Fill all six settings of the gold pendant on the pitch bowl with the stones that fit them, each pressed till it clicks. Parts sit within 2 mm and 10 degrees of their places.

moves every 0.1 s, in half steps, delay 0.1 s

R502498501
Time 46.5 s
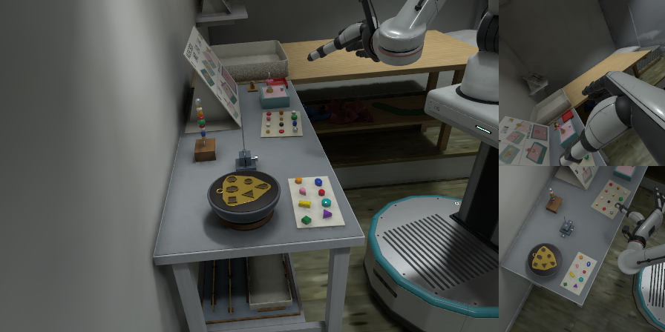C533 R553567504434540564566488575136t521485675i530648677m506649678r482650673l460647646e640481479

Ri499500500m500498500
Ri497500500m500473498r500485502l500497502
R501500503i494500500m501437479r501441491l502469509
Ri493500499m502423446r502417458l509424494
Rm503446439r503431425l510414454
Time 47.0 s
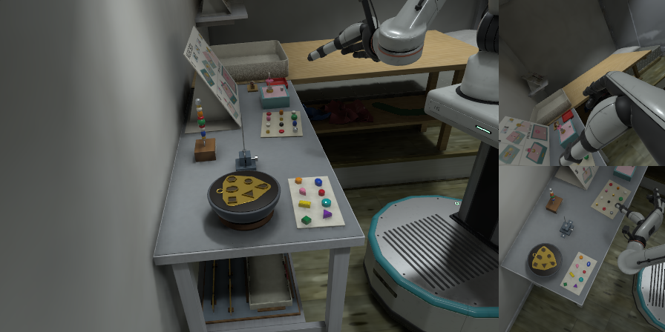C533 R553567504434540564566488575118t521484675i525648677m506599665r483606670l462625654e640481479

Rm502478458r502470435l506447436
Rm501496484r501494467l501487452
Rm500499491r501500492l499502479
Ri500501500r501500497l501501493
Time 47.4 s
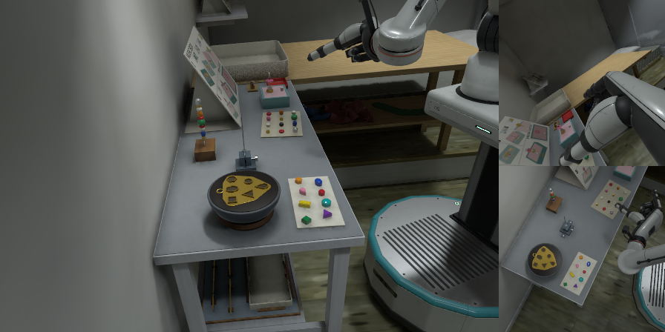C533 R553567504434540564566488575097t521484675i522643678m509562611r485557596l469555591e640481479

R501506489498498499500t500506501i500496500l501500496
R501516470497496498500t500511501i500490500
R499526449494494494500t500513501i500488500
R498536430491492491500t500513500i500489500
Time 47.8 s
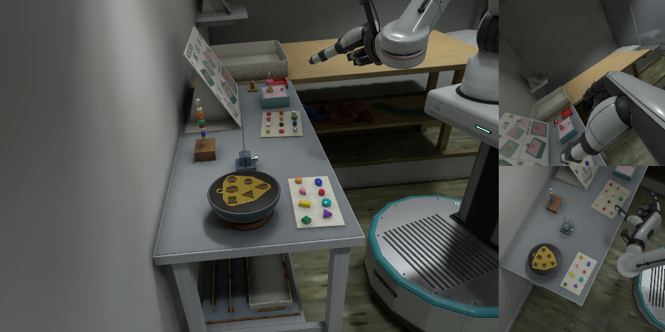C533 R553569499434542562564489576084t522493677i522635678m508562606r486557594l469555585e640481478

R499542419490488490500t499512500i499488500
R500546415486484488500t499512500i499488500
R499546417486482485500t500512500i500489500
R499544419485482482500t500511500i500489495
